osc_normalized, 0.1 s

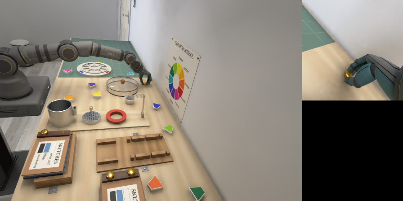R 744 102 816, 8 1 -100, 100 5 9, 14, tips 12 25 104, 20 53 106, 6 51 105. Base. Camera 437 -879 1350, 29 79 -54, 95 -27 13

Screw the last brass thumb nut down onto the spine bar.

[-0.003, -0.006, 0.081, 0.000, 0.000, 0.000, 1.00, 0.000, 0.000, 0.000, 0.000, 0.000, 0.000, 0.000, 0.000, 0.000, 0.000, 0.000, 0.000]
